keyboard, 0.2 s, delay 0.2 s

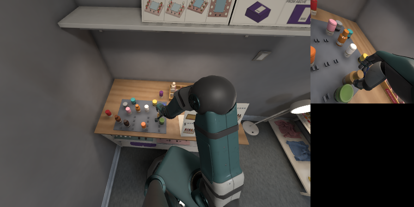R 36 741 372, 0 100 0, -34 0 94, 37, tips 15 21 124, 24 73 125, 7 73 125. Base. Head 35 58. Camera 850, 0 85 53, 100 0 0

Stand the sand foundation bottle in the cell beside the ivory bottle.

> s1 x1
